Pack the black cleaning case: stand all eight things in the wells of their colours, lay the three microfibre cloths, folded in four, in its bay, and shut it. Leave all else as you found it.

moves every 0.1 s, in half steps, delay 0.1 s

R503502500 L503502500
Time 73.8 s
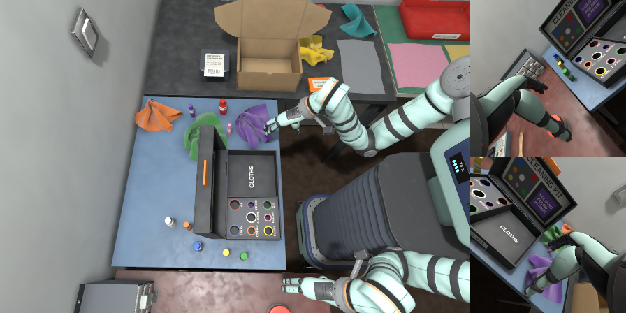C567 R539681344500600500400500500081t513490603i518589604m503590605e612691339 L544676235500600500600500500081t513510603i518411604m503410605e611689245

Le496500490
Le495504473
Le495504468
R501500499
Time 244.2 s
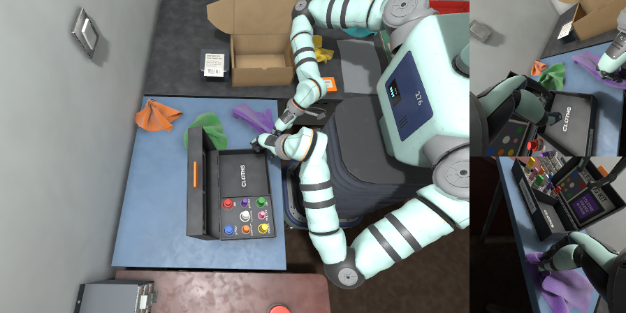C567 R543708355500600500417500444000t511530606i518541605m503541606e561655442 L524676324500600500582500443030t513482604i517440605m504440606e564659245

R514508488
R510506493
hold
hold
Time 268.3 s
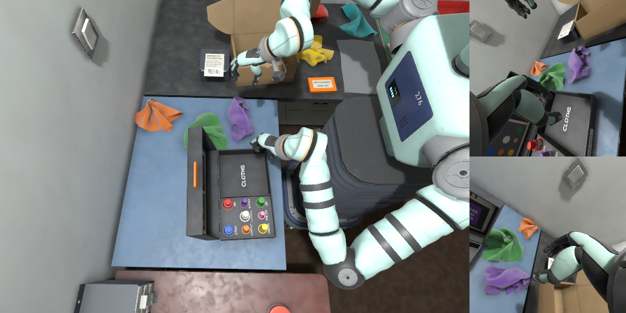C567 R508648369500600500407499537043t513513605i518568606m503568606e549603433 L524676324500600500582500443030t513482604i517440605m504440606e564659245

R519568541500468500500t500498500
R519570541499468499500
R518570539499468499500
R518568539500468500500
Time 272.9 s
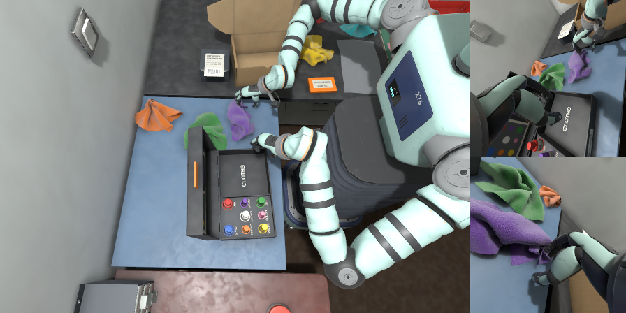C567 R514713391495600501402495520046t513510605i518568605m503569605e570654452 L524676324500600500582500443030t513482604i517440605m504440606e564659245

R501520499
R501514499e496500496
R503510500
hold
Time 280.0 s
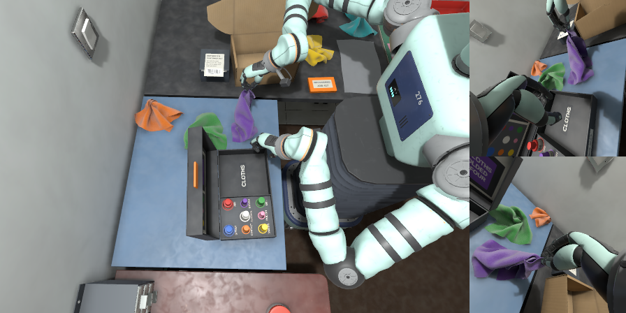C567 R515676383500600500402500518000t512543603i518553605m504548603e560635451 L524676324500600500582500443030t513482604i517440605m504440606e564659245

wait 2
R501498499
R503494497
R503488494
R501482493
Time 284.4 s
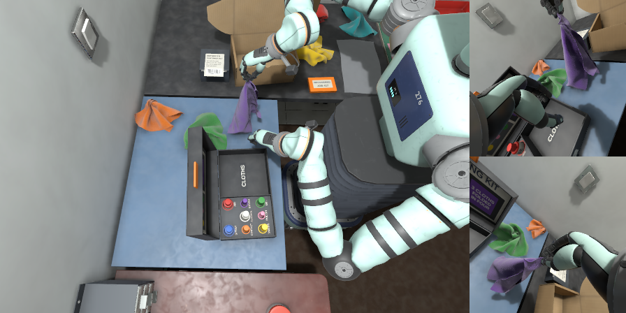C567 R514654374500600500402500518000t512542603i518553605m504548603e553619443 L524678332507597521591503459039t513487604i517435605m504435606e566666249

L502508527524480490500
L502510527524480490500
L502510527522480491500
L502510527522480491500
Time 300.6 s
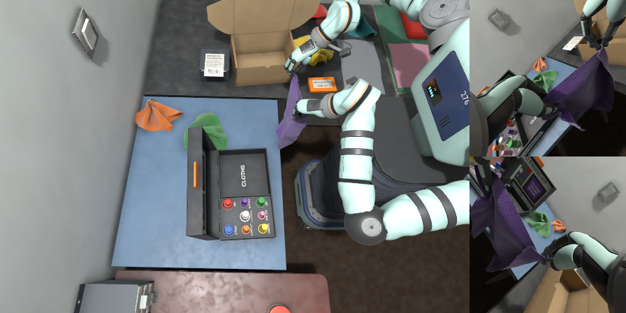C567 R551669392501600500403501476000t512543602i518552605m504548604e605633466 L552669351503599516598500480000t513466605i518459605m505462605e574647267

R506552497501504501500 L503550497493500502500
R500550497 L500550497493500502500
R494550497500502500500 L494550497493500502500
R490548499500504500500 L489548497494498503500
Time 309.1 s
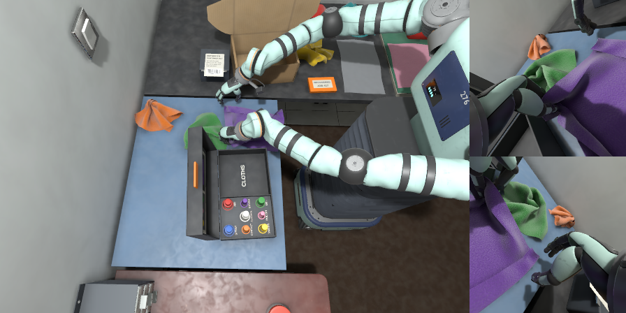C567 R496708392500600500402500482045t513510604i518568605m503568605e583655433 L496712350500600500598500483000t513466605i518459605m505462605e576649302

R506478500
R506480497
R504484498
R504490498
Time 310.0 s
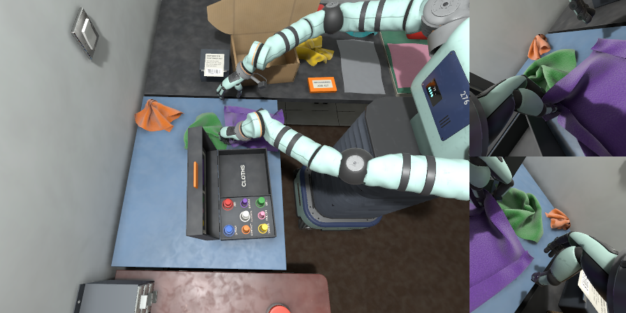C567 R497702393500600500402500482045t513510604i518568605m503568605e583652436 L496712350500600500598500483000t513466605i518459605m505462605e576649302

hold
R501502496501498499500t500503500i500499500m500499500
R503504491503494497500t500508500i500495500m500497500
R504504487503486494500t500503500i500498500m500499500
R504506484504480490500t500508499i500494499m500497499
R502508480505476489500t500498500i500501500m500499500
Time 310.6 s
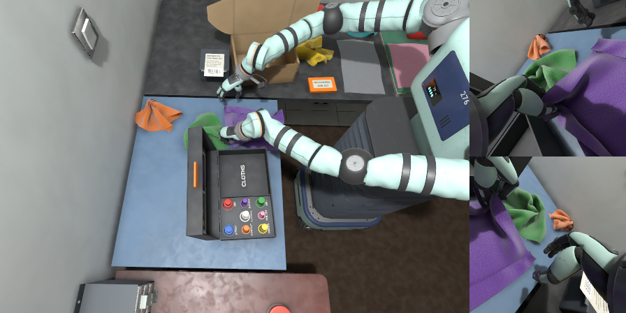C567 R497703391503600502403503477038t513515604i518565605m503566605e582652434 L496712350500600500598500483000t513466605i518459605m505462605e576649302

R504510476505472486500i500501500
R504510476505472486500
R507512476507472487500
R505512477507472487500
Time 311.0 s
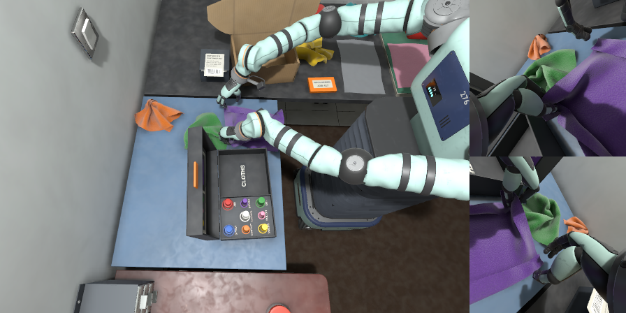C567 R498705388511599506409513460038t513514604i518565605m503565605e579650427 L496712350500600500598500483000t513466605i518459605m505462605e576649302

R504510479507472487500
R504512482505480489500
R504514487503488494500
R506516494501494499500
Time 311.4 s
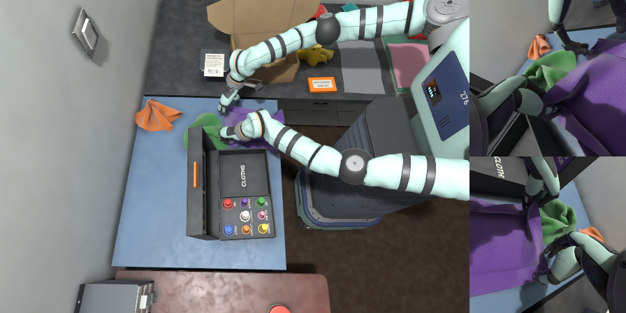C567 R499708383520597515422525442039t513513604i518565605m503565605e575649418 L496712350500600500598500483000t513466605i518459605m505462605e576649302

R504516498
R503518500
R503518500
R503512503500502500500
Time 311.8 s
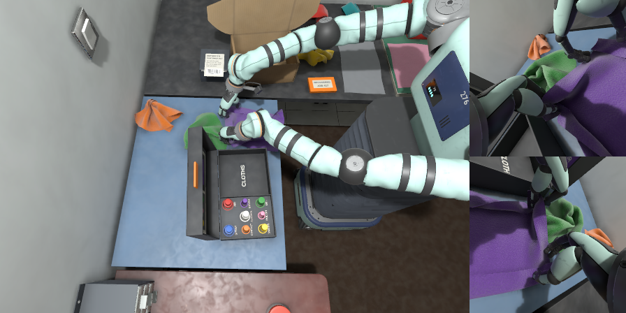C567 R499711382520597516424526440039t513513604i518565605m503565605e575650415 L496712350500600500598500483000t513466605i518459605m505462605e576649302

R503508508500504500500
R505504513500506500500
R505502515500508500500
R505500518500510500500
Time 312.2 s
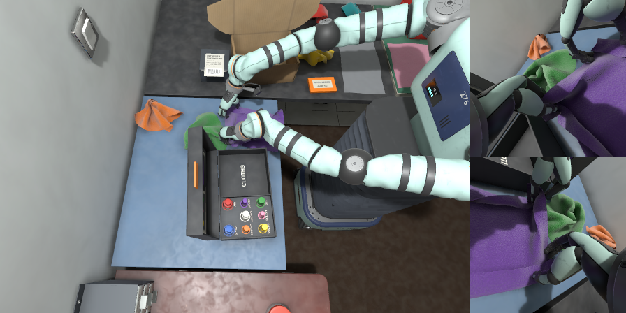C567 R499713384521597515422526442039t513513604i518565605m503565605e575651415 L496712350500600500598500483000t513466605i518459605m505462605e576649302

R506500517501510501500
R505500515501508501500
R503500517500508500500
R505500515500510500500
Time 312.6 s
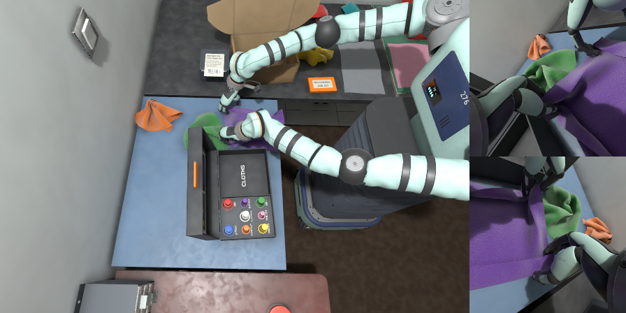C567 R499713388521597514418526448039t513513604i518565605m503565605e576651419 L496712350500600500598500483000t513466605i518459605m505462605e576649302

R506500517500510500500
R505500518500510500500
R505500515500512500500
R505498515500514500500
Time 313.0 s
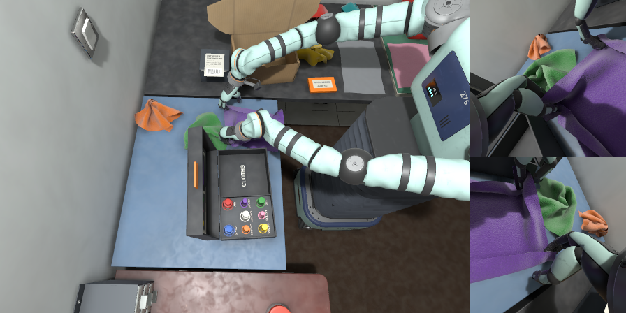C567 R500713392523597512415526455039t513513604i518565605m503565605e577652422 L496712350500600500598500483000t513466605i518459605m505462605e576649302

R506498517500518500500
R506498517500518500500
R506498517500518500500e502490513
R505494515500518503500
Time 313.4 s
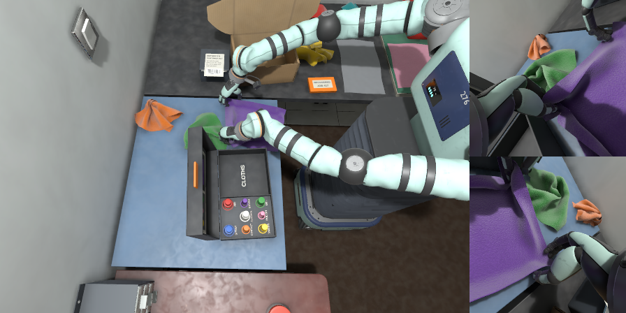C567 R500713395524597509410526464039t513513604i518565605m503565605e578652426 L496712350500600500598500483000t513466605i518459605m505462605e576649302

R502488513499516504500
R499480510499512507500
R496472507497510511500
R499472504497510511500
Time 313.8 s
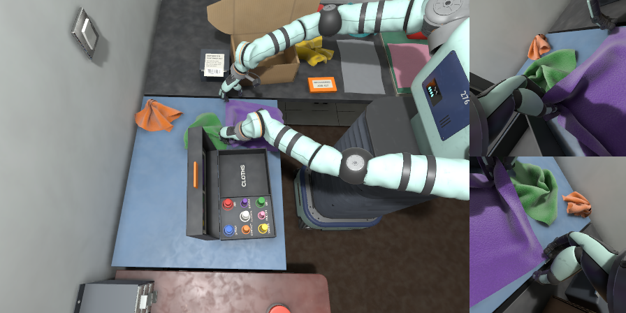C567 R500710399522597506405522477039t513513604i518565605m503565605e580650430 L496712350500600500598500483000t513466605i518459605m505462605e576649302

R500474503499508510500
R499482501499504507500
R499490501499502504500
hold
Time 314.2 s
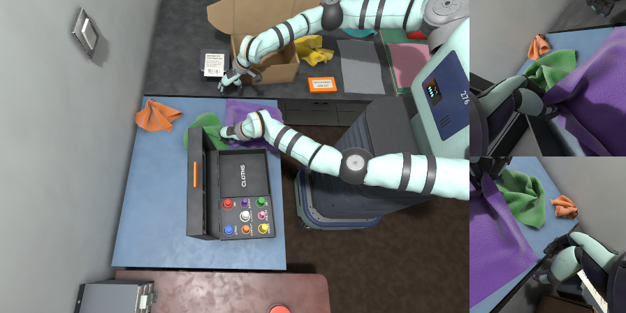C567 R499705400515599503403515482039t513513604i518565605m503565605e581649435 L496712350500600500598500483000t513466605i518459605m505462605e576649302

hold
hold
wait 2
R503504497500502503500t500502500i500499500m500499500
R503508494500504506500t500508499i500495499m500497499
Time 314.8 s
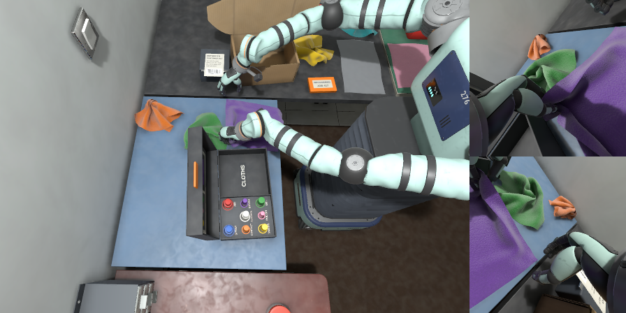C567 R498704400514599503403514482039t513513604i518565605m503565605e582649435 L496712350500600500598500483000t513466605i518459605m505462605e576649302

R501512490499508510500t500503500i500498500m500499500
R501518487499510516500t500499500
R501522487499512518500i500502501
R501522487498512517500
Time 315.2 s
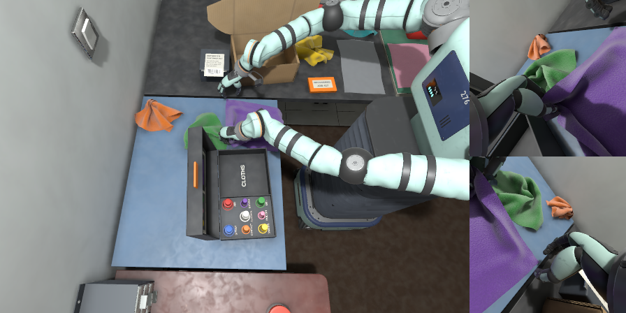C567 R498707399506600501401507488034t513517604i518563605m503564605e583651436 L496712350500600500598500483000t513466605i518459605m505462605e576649302

R501516490497508511500
R503510491499504507500
hold
hold
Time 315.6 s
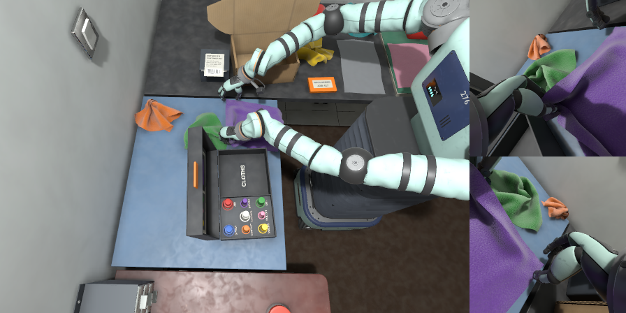C567 R498711397497600500400497494037t513514604i518564606m503564605e585655436 L496712350500600500598500483000t513466605i518459605m505462605e576649302

hold
R501504499
R501506499
R503508500
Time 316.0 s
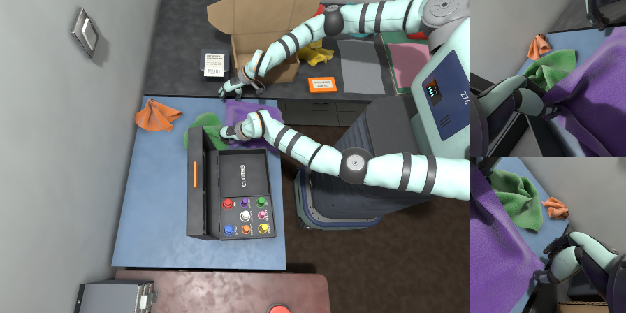C567 R497711397497600499400497494037t513514604i518564606m503564605e585655436 L496712350500600500598500483000t513466605i518459605m505462605e576649302

R503512500
R500518500
R501520499
R501516499
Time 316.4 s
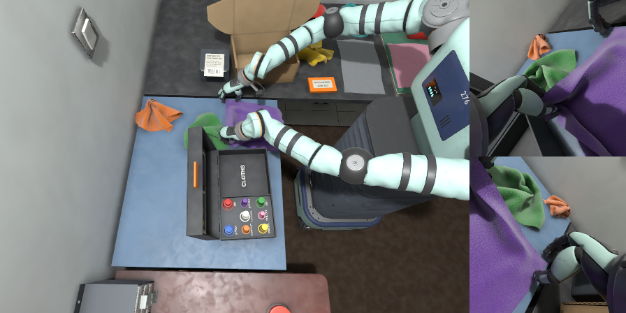C567 R497714397497600500400497494037t513514604i518564606m503564605e585656435 L496712350500600500598500483000t513466605i518459605m505462605e576649302

R501510499
R504506498
R504508498
hold
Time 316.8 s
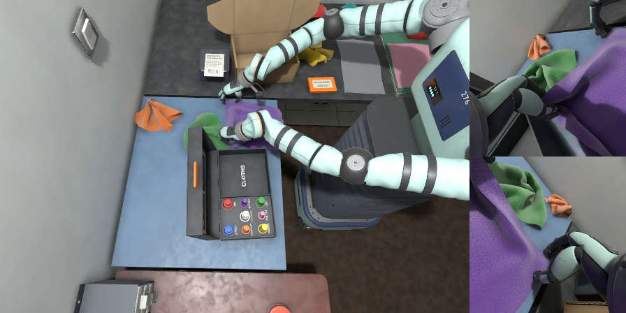C567 R498716397497600499400497494037t512515604i518564606m503564605e585657434 L496712350500600500598500483000t513466605i518459605m505462605e576649302

R500510500t501500501
hold
R503510500
hold
hold
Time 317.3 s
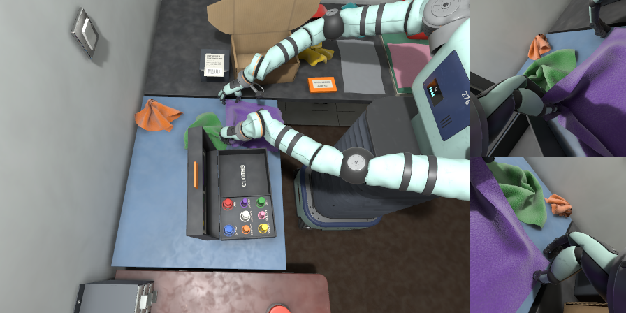C567 R497716397498600500400497494037t512515605i518564606m503564605e585657434 L496712350500600500598500483000t513466605i518459605m505462605e576649302

Rt501503500i500496500m500497500
Rt501505500i500494500m500495500
Ri500494500m500495500
Ri500493500m500495500
Rt501505500i500493500m500495500 L501502499
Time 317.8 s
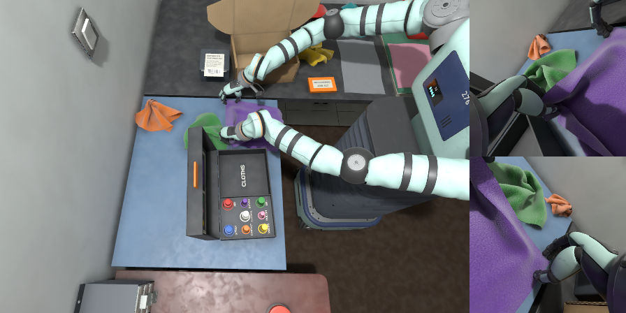C567 R498716397498600500400498494032t512515605i518559606m504560605e585657434 L496712350500600500598500483000t513466605i518459605m505462605e576649302

Ri500493500m500495500
Rt501506500i500493500m500495500
Rt501501500i500493500m500495500
Ri500493500m500495500
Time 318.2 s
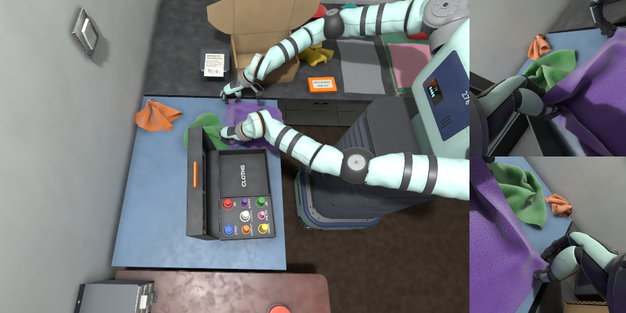C567 R498716397498600500400498494024t512516605i518551606m504554605e585657434 L496712350500600500598500483000t513466605i518459605m505462605e576649303

Ri500493500m500495500
Ri500492499m500495500
Ri500492498m500495500
Rm500494500
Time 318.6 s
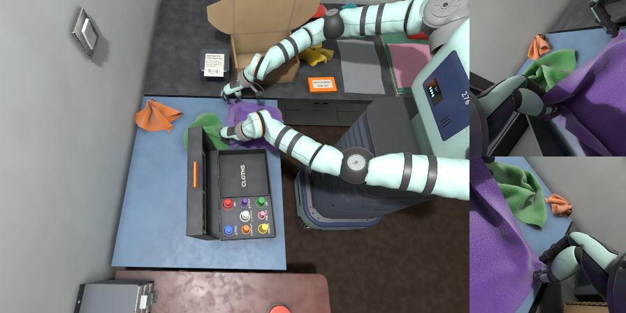C567 R497716397498600500400498494018t512515605i518543606m504548606e585657434 L496712350500600500598500483000t513466605i518459605m505462605e576649302

Rm500494500
Rm500494500
Rm500494500
Rt501510499i500497499m500498499
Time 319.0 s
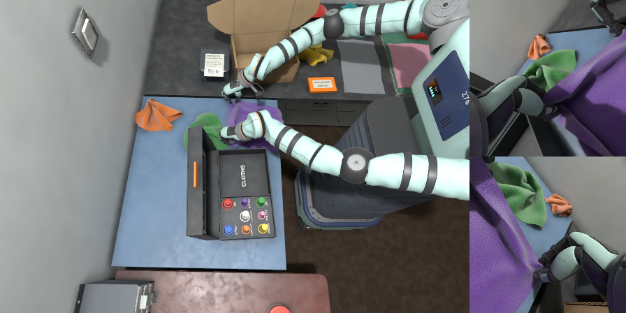C567 R497716397498600500400498494012t512515605i518538604m504541606e585657434 L496712350500600500598500483000t513466605i518459605m505462605e576649302

Rt502520496i499491496m500496497
Rt503529492i498486492m501493495
Rt503527491i498487493
hold
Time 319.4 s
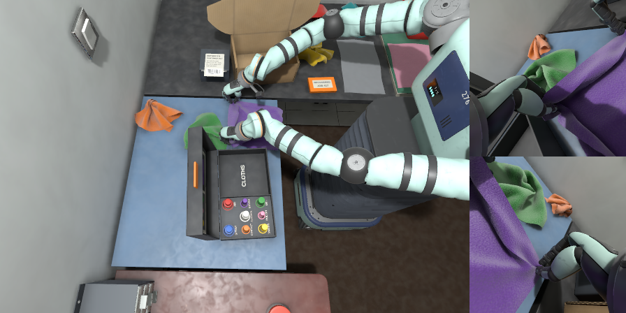C567 R498716397497600500400497494001t512523604i516536603m504537603e585657434 L496712350500600500598500483000t513466605i518459605m505462605e576649302

hold
Rt503523492m499497499
Rt503523492
hold
Rm499497499
Rt503523491
Rm499496498
R501506499
R503504500t503524491 L504500498
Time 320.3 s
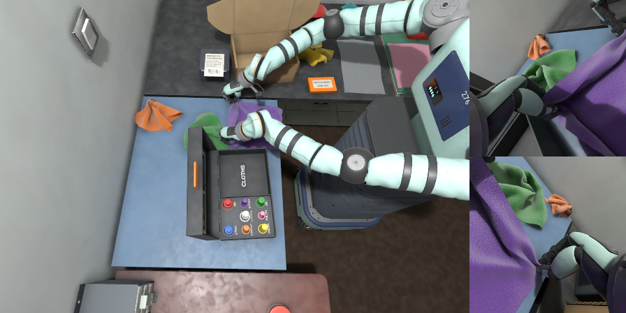C567 R497716397497600499400497494000t512525604i517535603m505534603e585657434 L496712350500600500598500483000t513466605i518459605m505462605e576649302

R503500500 L504498498
R503494500 L506496497
R503488500501500499500 L507494498
R503484497 L508494497
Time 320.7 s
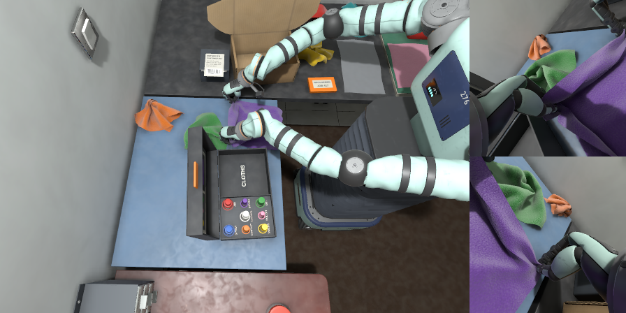C567 R497715397497600500400497494000t512526604i518536603m505534603e585657435 L496711350500600500598500483000t513466605i518459605m505462605e576649301

R503484497 L508494497
R503484497500500497500 L508494497
R504484498 L508492497
R507482498 L510490498
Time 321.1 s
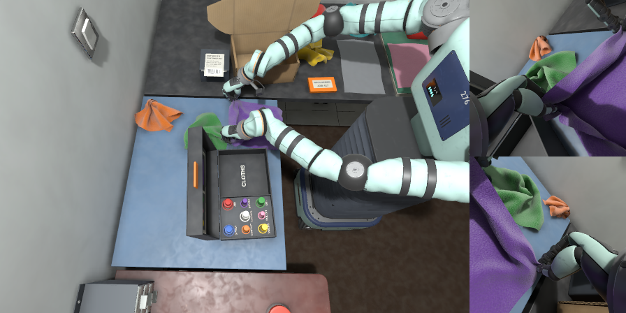C567 R498711397499600500400499494000t512526604i518536603m505534603e585655435 L497709350500600500598500483000t513466605i518459605m505462605e575649298

R510478498 L513486498500502500500
R514474497 L518480498500504500500e491492472
R521468498500500497500 L523470497500506500500
R525462499e503478523 L527464498500508500500
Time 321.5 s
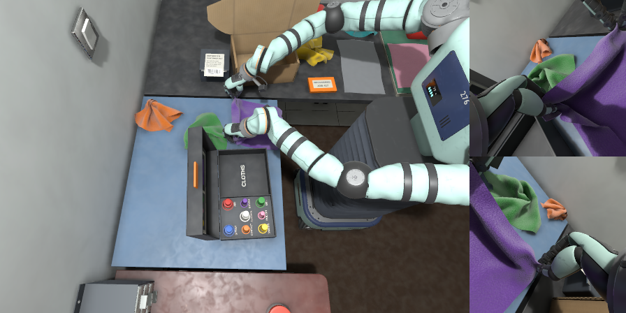C567 R499707397499600500400499494000t512526604i518536603m505534603e585654438 L500706350500600500598500481000t513466605i518459605m505462605e574649293

R527458498e505476524 L530460498500510500500
R530458498e508480524 L531458496500510500500
R531458496500500500500e509480522 L530458498500510500500
R530458498 L530458498501510499500
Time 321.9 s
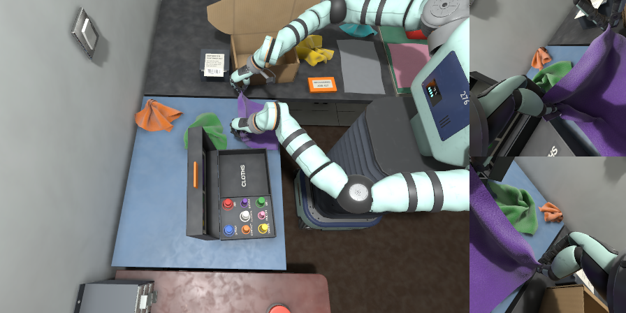C567 R506696397500600500400500494000t512526604i518536603m505534603e587649444 L506696350499600500596501474000t513466605i518459605m505462605e573647284

R531458499 L531458499500510497500
R531460499 L531460499499510499500
R530460498 L531460499500510500500
R531460499 L532460498500508500500
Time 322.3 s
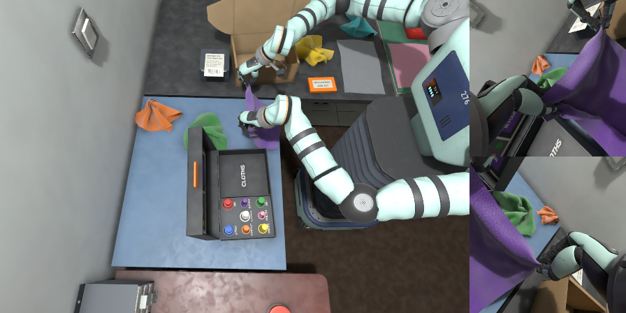C567 R512687397499600500400499494000t512526604i518536603m505534603e590645449 L513687350499600500594501466000t513466605i518459605m505462605e572644278

R535462498 L534462496499508499500
R540466496500498500500 L538466498500510497500
R541470498 L542470499501510499500
R542472499500496497500 L544472498500508500500
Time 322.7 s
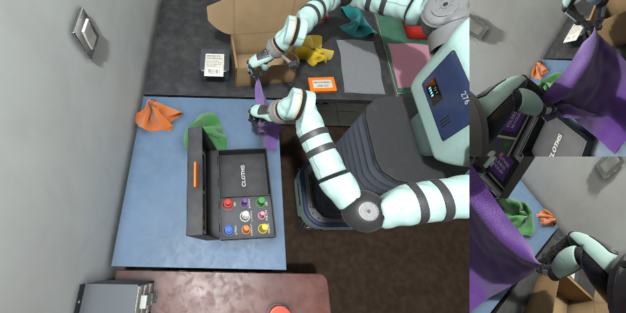C567 R520679397499600500400499494000t512526604i518536603m505534603e593640454 L520678350500600500592500460000t513466605i518459605m505462605e572642273

R544472498500496497500 L544472498499508499500
R544472498500496500500 L544472498500508497500
R545472499 L545472499501510499500
R545474499500498497500 L545474499500510500500
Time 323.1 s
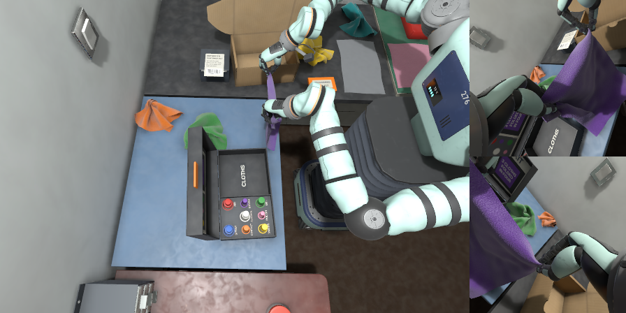C567 R530672397499600500400499491000t512526604i518536603m505534603e596636459 L530672350500600500589500454000t513466605i518459605m505462605e572639269

R544474498500496497500 L545474499499508499500
R544472498500496500500 L544474498499508499500
R544472498500496500500 L544474498500510500500
R544474498 L544474498501510499500
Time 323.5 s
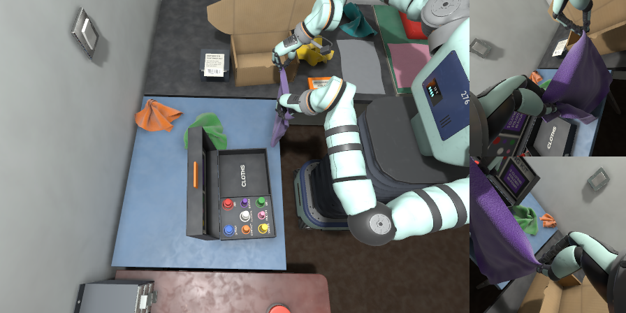C567 R539666397499600500401499488000t512526604i518536603m505534603e601630463 L540666350499600500585500448000t513466605i518459605m505462605e572636266

R541476498501498499500 L541476498501508499500
R532480498501496499500 L534480496499506499500
R523488499 L524486498499504499500
R516494498 L514492500
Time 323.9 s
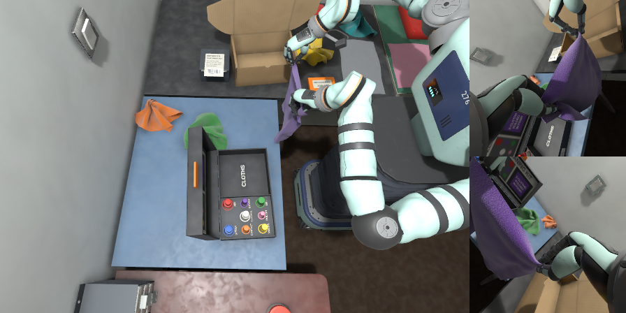C567 R547661397499600501401500486000t512526604i518536603m505534603e604625466 L548660350500600500582500443000t513466605i518459605m505462605e571632264

R507498498499500499500 L507498498
R503500497
hold
hold
